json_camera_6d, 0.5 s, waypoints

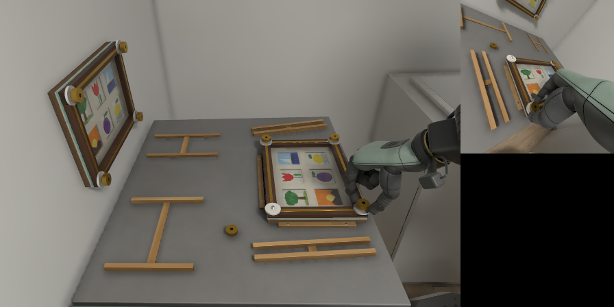R 274 96 656, 3 80 59, -62 -46 64, 11, tips 19 36 149, 21 78 150, 8 54 84, -14 50 75. Base. Camera 1306, -4 -81 -58
{"arm": {"position": [0.274, 0.096, 0.656], "rotation": [-0.787, 0.383, -0.483, -0.616, -0.456, 0.642], "gripper": 0.011, "thumb": [0.019, 0.036, 0.149], "index": [0.021, 0.078, 0.150], "middle": [0.008, 0.054, 0.084], "ring": [-0.014, 0.050, 0.075]}, "base": [0.000, 0.000, 0.000]}

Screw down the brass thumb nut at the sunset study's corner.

{"arm": {"position": [0.273, 0.096, 0.656], "rotation": [-0.788, 0.383, -0.483, -0.616, -0.456, 0.643], "gripper": 0.003, "thumb": [0.002, 0.042, 0.149], "index": [0.038, 0.072, 0.150], "middle": [0.008, 0.054, 0.083], "ring": [-0.014, 0.050, 0.074]}, "base": [0.000, 0.000, 0.000]}
